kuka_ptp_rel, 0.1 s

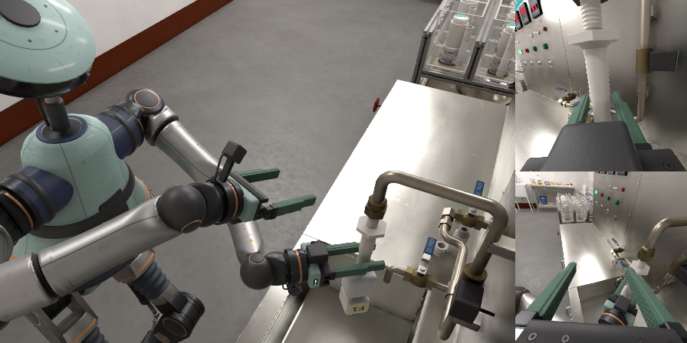R joints 117 31 -95 85 -46 34 -22, 537 49 609, 35 87 -35, 93 -38 0, 80. L joints 67 -7 -58 53 -40 -88 79, 695 112 445, 79 61 0, 61 -79 0, 38. Torso joints 301. Camera 766 -509 1150, -36 68 -65, 88 47 1

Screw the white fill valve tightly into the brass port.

L: PTP_REL {A1 -2.45, A2 5.53, A3 0.56, A4 8.64, A5 3.11, A6 5.65, A7 -2.59}
